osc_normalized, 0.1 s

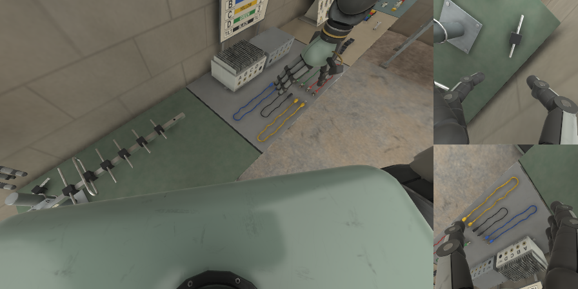R 473 -346 347, 0 0 -100, 0 100 0, 126, tips 0 -75 145, 23 74 147, 0 74 147, -23 74 147. L 353 748 186, 1 -4 -100, 40 92 -4, 65, tips 0 42 145, 23 -102 129, 0 -41 147, -23 -100 131. Base. Camera 115 -7 702, 43 -6 -90, -14 -99 0

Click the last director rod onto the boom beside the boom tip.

[0.000, 0.000, 0.000, 0.000, 0.000, 0.000, -1.00, 0.000, 0.000, 0.000, 0.000, 0.000, 0.000, 0.000, 0.000, 0.000, 0.000, 0.000, 0.000, -0.041, 0.057, -0.107, 0.002, 0.005, -0.058, -0.04, 0.000, 0.000, 0.000, 0.000, 0.000, 0.000, 0.000, 0.000, 0.000, 0.000, 0.000, 0.000, 0.000, 0.000, 0.000]
